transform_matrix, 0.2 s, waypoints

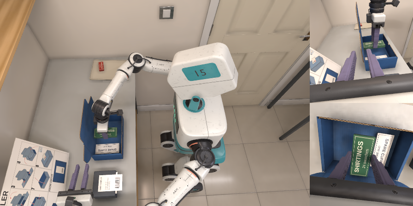R 516 27 928, 9 1 -100, -3 100 0, 54. L 580 249 1043, 3 -94 -34, -100 -4 1, 30. Base. Camera 278 501 2005, -3 -52 -86, -100 3 1
right matrix: -0.996 -0.030 0.088 0.516 -0.029 1.000 0.006 0.027 -0.088 0.004 -0.996 0.928; gripper: 0.054
left matrix: 0.017 -0.999 0.032 0.580 -0.345 -0.036 -0.938 0.249 0.939 0.005 -0.345 1.043; gripper: 0.030
base: 0.000 0.000 0.000

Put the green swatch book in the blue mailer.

right matrix: -0.996 -0.030 0.087 0.516 -0.029 1.000 0.006 0.027 -0.087 0.003 -0.996 0.893; gripper: 0.046
left matrix: 0.018 -0.999 0.032 0.580 -0.345 -0.036 -0.938 0.249 0.938 0.006 -0.345 1.043
